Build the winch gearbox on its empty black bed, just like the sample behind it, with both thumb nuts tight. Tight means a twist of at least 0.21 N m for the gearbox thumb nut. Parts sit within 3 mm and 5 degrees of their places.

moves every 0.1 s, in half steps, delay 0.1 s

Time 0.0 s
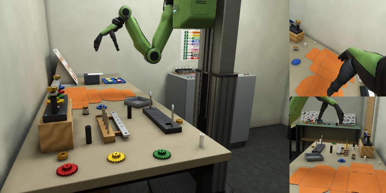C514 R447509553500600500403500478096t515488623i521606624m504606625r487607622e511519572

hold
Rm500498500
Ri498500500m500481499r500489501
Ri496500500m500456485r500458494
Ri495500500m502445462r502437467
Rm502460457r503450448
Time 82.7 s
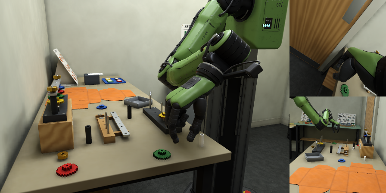C514 R522552358495600499406495468010t515529624i515565625m507543574r490540566e526528435

B503500495
B499500484
B500500469
R498500501 B500500455
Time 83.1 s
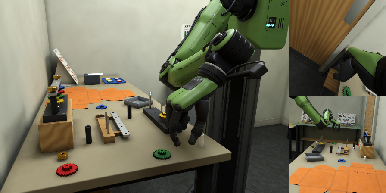C514 R521551357495600499405495469010t515529624i515565625m507543574r490540566e525528433

B500500444
B500500434
R499498503 B500500428
B500500425
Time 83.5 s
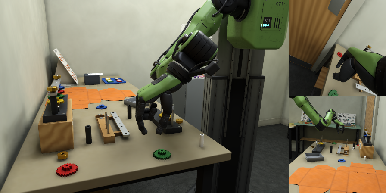C514 R502551373495600500401495484010t515529624i515565625m507543574r490540566e518528447

R500500500500502500500 B500500425
B500500427
B500500432
B500500441
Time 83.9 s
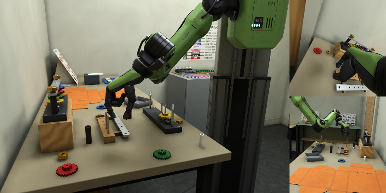C514 R479551400495600501400495507010t515529624i515565625m507543574r490540566e512528469

B500500452
R501500497 B500500466
R501500497500498500500 B500500479
hold
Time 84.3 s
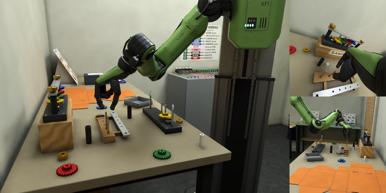C514 R468551421495600501402495522010t515529624i515565625m507543574r490540566e510528484

R502498499
hold
hold
R500500500
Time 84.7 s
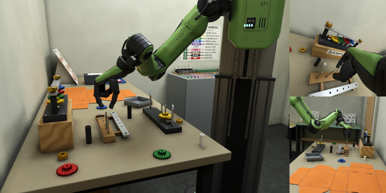C514 R468551423495600501403495522010t515529624i515565625m507543574r490540566e510528485

hold
hold
R490486495500504500500
R476476491500508500500
R454494484500504500500
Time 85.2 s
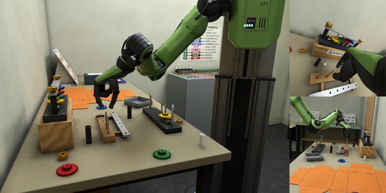C514 R467550422495600501403495523010t515529624i515565625m507543574r490540566e510527484

R442522480500496500500
R447548482500490500500
R460562489500484500500
R478560493499484503500
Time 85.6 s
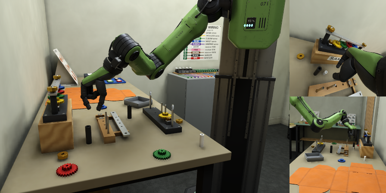C514 R457554418496600502403496522010t515529624i515565625m507543574r490540566e508526480

R490548497499486503500
R498528501
hold
R500502500
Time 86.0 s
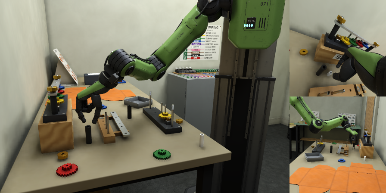C514 R453564418495600501401495513010t515529624i515565625m507543574r490540566e510527482

R500500500500500500500
R500504500500498500500
R500518494500492500500
R500536489500484500500
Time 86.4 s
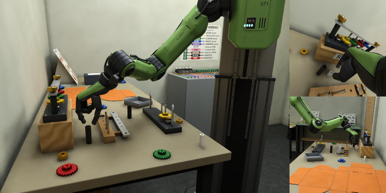C514 R453564417495600501401495512010t515529624i515565625m507543574r490540566e510528482

R499542492500484500500
R501538497500488500500
R502520499498492501500
R500508500
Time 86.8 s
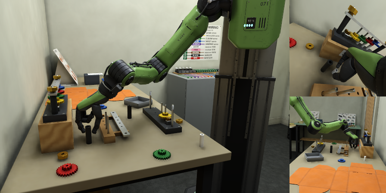C514 R453572416495600500400495502010t515529624i515565625m507543574r490540566e512529483

hold
hold
Rt500504500i500497500
Rt500505500
Rt500505500i501496500
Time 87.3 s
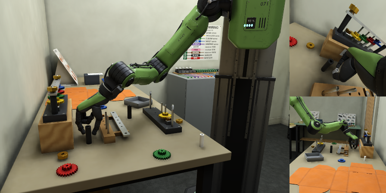C514 R453573416495600500400495501009t515530624i515564625m507543574r490540566e512530484

Rt500504500i501496500
Rt500504500
Rt500504500i500496500
Rt500503499i500497499r500500499
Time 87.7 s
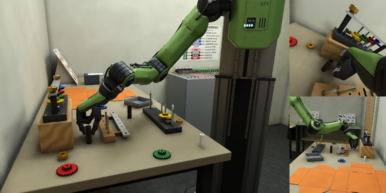C514 R453573416495600500400495501002t515535625i516560625m507543574r490540566e512530484

Rt501507497i501493497m500500498r500500497
Rt501509497i501491497m500500497
Rt501509497m500500497r500500497
Rt501510497m500500497r500500497
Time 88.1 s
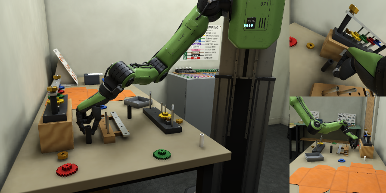C514 R453573416495600500400495501000t515536624i516559625m507543572r490540564e512530484

Rm500500497r500500497
Rt501509497m500500497r500500497
R502494499500502500500
R502474499500508500500m500500497r500501497
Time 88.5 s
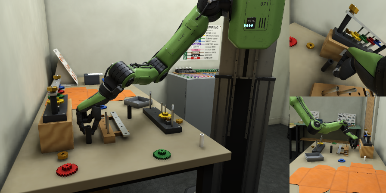C514 R453573416495600500400495501000t515536624i516559625m507544568r490540560e512530484

R504448501500514500500
R513424502500518500500
R527410503500520500500m500500497r500501499
R547410507502514499500
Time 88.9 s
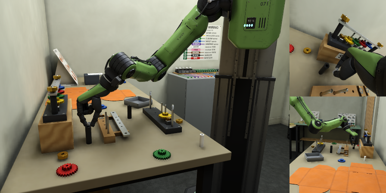C514 R454563416495600500401495510000t515537624i516559625m507544566r490541557e510528482

R561418511
R561442511501492504500m500501499r500501499
R556466508500478506500
R560480509503472508500
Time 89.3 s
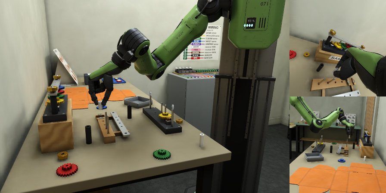C514 R465546418493600500401493514000t515537624i516559625m507544563r490542556e509526482

R569484510502470506500
R580490510501470502500
R586498510500468500500
R584504511500468500500
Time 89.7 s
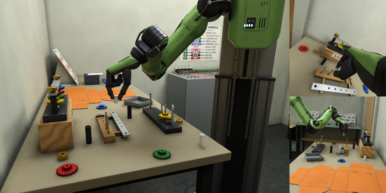C514 R479543420489599499401489492000t515537624i516559625m507545563r490543556e512529490

R575508510501470497500
R561510506502484493500
R547512502502498489500
R527508499503502490500
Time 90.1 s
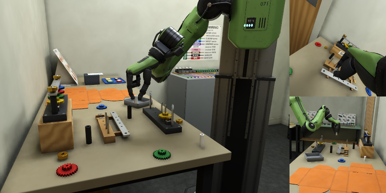C514 R495544423491600497404490473000t515537624i516559625m507545563r490543556e517533496

R510502499
hold
hold
hold
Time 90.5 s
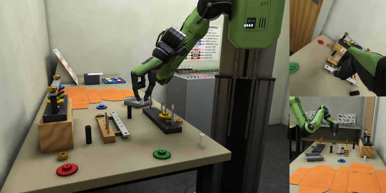C514 R498545423495600499404495474000t515537624i516559625m507545563r490543556e520535494

B492500502
B478500506
Rt500508498i501491497 B462500510
B451499513
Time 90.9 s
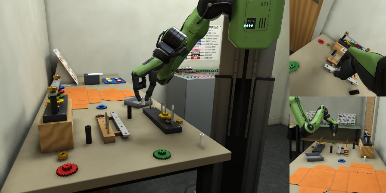C514 R499545424495600499404495473000t515537624i516559625m507545563r490543556e521535497

B443499516
B441499516
B443499515
B452499513
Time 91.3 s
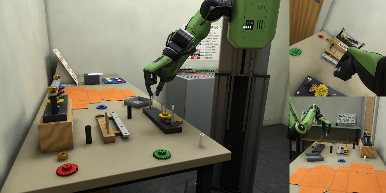C514 R510545442495600498405495469001t514536624i516559625m507545563r490543556e528535515

B463500509
B477500505
Rt502509497
hold
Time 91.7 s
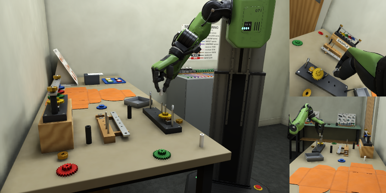C514 R517545455495600498406495467001t514536624i516559625m507545563r490543556e533535528

hold
hold
hold
hold
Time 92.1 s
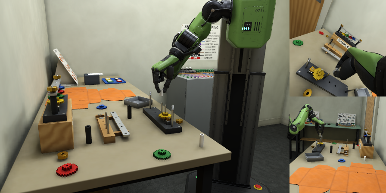C514 R517545454495600498406495466000t515536624i516559625m507545563r490543556e533535528

hold
R502518493500490500500
R504534488499480503500
R506538492499482503500
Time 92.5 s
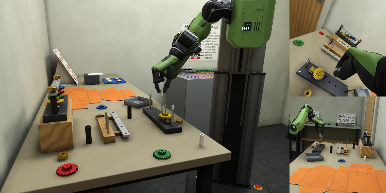C514 R517546454495600498407495464000t515536624i516559625m507545563r490543556e533535529

R503532497498488501500
R501520497498494501500
hold
hold
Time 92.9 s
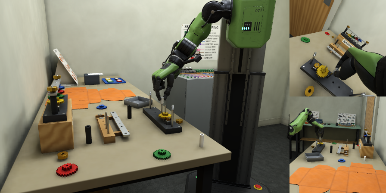C514 R517553453494600497411493455000t515536624i516559625m507545563r490543556e535535534

R502500499500500500500
R500504500500498500500
R500520500500494500500
R500538500500490500500
R501552502500486500500
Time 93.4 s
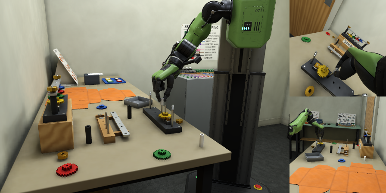C514 R517555452494600497412493453000t515536624i516559625m507545563r490543556e535535535

R501558502500484500500
R502550499500486500500
R502536499500488500500
R500518500
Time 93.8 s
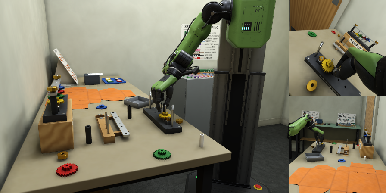C514 R517566453495600496417494444000t515536624i516559625m507545563r490543556e538536541

R500506500
hold
hold
Rt501504499i501496499
Rt501500500i500499500
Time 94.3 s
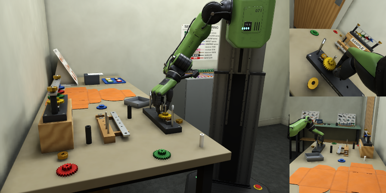C514 R517568453495600496419494442000t515536624i516559625m507545563r490543556e539536542

Rt500499500i500502500
Rt500497500i500503500
Rt500497500i500503500
hold
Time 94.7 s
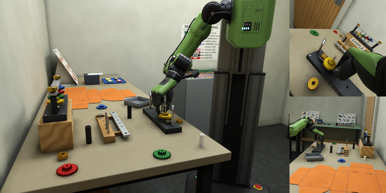C514 R517568453495600496419494442003t515534624i516561625m507545563r490543556e539536542

hold
hold
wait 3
R500484500500504500500
R500464500500510500500
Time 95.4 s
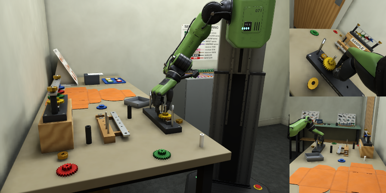C514 R517568453495600496419494442007t515532624i516563625m507545563r490543556e539536542

R500450500500514500500t500498500m500500502r500499502
R502444499500516500500m500499505r500499505
R502450499500514500500i499501500m500499504r500498506
R500462500500512500500m499499507r500498506
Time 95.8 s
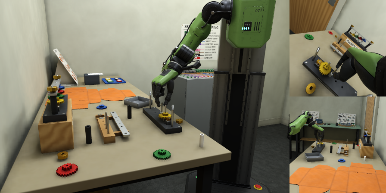C514 R518557453495600496413493451008t515531624i516563625m507544566r490542559e536535538

R498478501m499500504r500499505
Rm500501504
Rm500500502r500500502
Rm500500502
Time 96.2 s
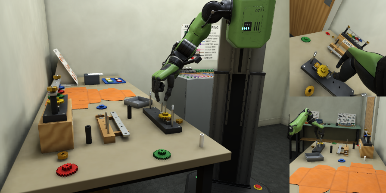C514 R517553453494600497411493454009t515530624i515564626m506544571r490540565e535535534

Rm500500502
Rt500495501i499506501
Rt500483502i499519502
Rt500469501i499532500
Rt500465498i500533497m500500501
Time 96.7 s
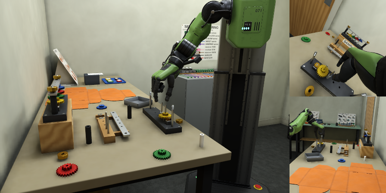C514 R517553453494600497411493454026t515520626i514577627m507544574r490540566e535535534

Rt500474496i501522496
Rt501487497
hold
hold
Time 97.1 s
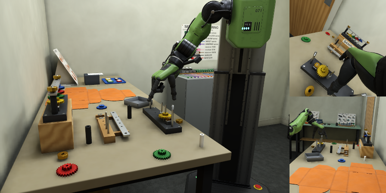C514 R517553453494600497411493454070t515489623i515605624m507544574r490540566e535535534

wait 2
R499480485500502500500t499511501i500494501
R498460469t500516500i500488501
R496456440502494499500t500515498i500488501
R492466416502486499500t500511492i500492498
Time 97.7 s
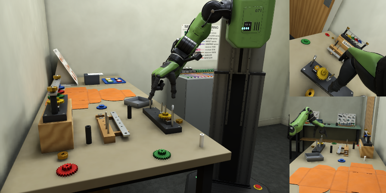C514 R517549450494600496411493455057t515498624i515597626m507544574r490540566e535536529

R490478400501478497500t500513484i500491489
R489492396501476497500i501488483
R488504394501476497500t501511491i501490485
R488512394501476497500i502491492
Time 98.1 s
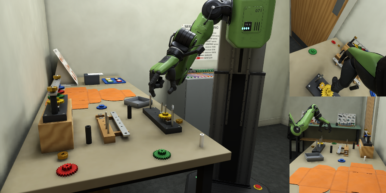C514 R515545430497600498418496443032t516515610i515581615m507544574r490540566e539538508

R489522396501476497500t501504499i501497498
R490530398501478497500t500503499i500495499
R489542402499480498500t500499499i500498499m500500499
R491552408500480500500t500502499i500496499m500500497r500501498
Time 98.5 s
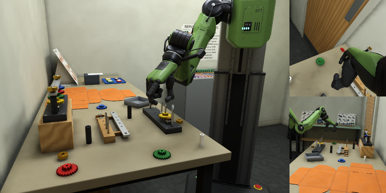C514 R513549408499600500428499430022t517521607i517574608m507544574r490540566e545535490

R492568422500484500500t500499500i500500501m499500500r500500501
R493576437500486500500t500501500i500497500m499500500r500500499
R495574461498490501500t500501500i500500501m500500502r500500501
R498560482t500502500i500498500m501500500
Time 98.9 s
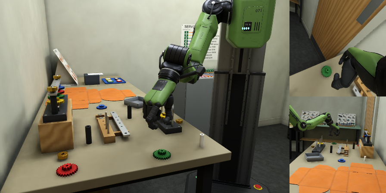C514 R511562391500600501438501422020t517522606i517571608m506544573r490540566e548530478

R499536496498498501500t500501500i500501500m500500501
hold
Ri500501500
hold
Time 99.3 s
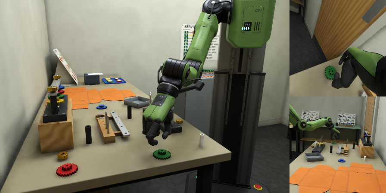C514 R511570388500600500440500420018t517524606i517571608m506544574r490540566e549530477

R500504500
R503520497500498500500
R509538495500496500500
R507542495500496500500
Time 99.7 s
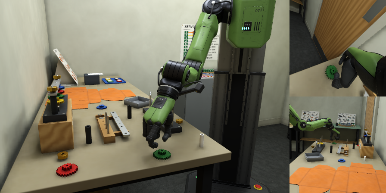C514 R511572388500600500441500419018t517524606i517571608m506544574r490540566e549530477

R504538499
R500522500
hold
hold
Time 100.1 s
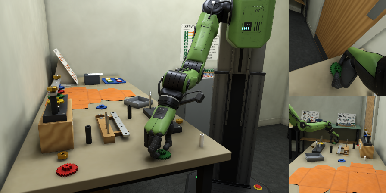C514 R512579388500600500442500419018t517524606i517570607m506544574r490540566e551531477

Rt501504500i500496500
Rt501505500
Ri501496500
Rt500499500i500496500
Rt500497500i501496501
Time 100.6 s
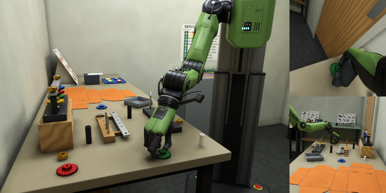C514 R512579388500600500442500419013t517527606i517567607m506544574r490540566e551531477

Ri500496501
Ri501496500
Ri500495500
Ri500495500
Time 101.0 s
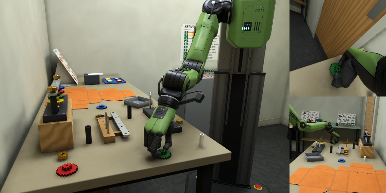C514 R512579388500600500442500419013t517524606i518563608m506544574r490540566e551531477

Ri500498500
Rt500503499i500499499m500500499
Rt500506498i501497498m500500497r500500497
Rt500506498i501496498
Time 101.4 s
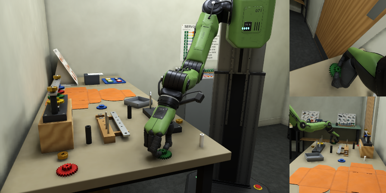C514 R512579388500600500442500419012t517525606i518560607m506544574r490540566e551531477

Rt500505499i501495498m500500497r500500497
Rm500500497r500500497
Rm500500497
Rm500500497r500500497
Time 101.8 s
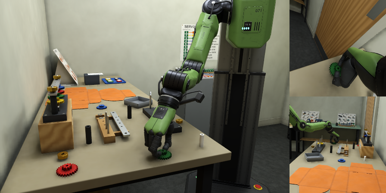C514 R512579388500600500442500419009t517528607i518562608m506544570r490541561e551531477

R500498500
R499478503i501493497m500500497r500501497
R499454509500504500500
R500434532500510500500m500500497r500501498
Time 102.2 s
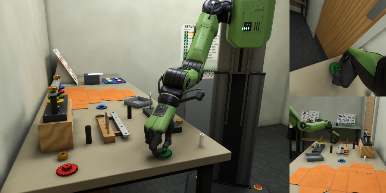C514 R512576388500600500442500419009t518529607i518562608m506544566r490541558e550531478

R500428555500514500500
R500432574500518500500m500501498r500501499
R501442587500520500500
R501454593502524499500
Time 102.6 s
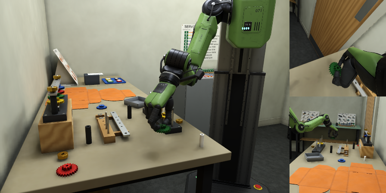C514 R512562401500600499433499426009t518529607i518562608m506544563r490542557e548534486

R500460597502526499500
R501466599502528499500
R501472599502530499500
R499478596502532499500
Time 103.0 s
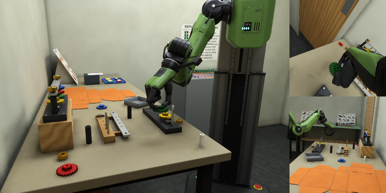C514 R512553421500600499420500440009t518529607i518562608m506545563r490543556e543538500

R499482589502532499500
R499486583502532499500
R500490578500534500500
R499494575500534500500
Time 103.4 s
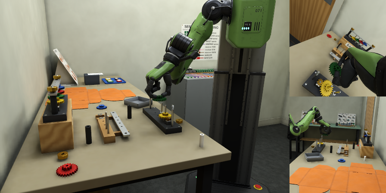C514 R512550439500600499408500460009t518529607i518562608m506545563r490543556e537537514

R498500568502532499500
R500510559502526499500
R499516547502520499500
R499512528502512499500
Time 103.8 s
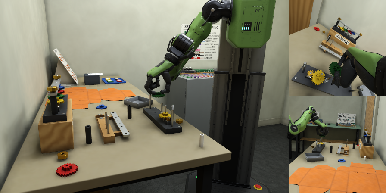C514 R513551453500600499402500480009t518529607i518562608m506545563r490543556e533535524

R500504511
hold
R500500500500500500500
hold
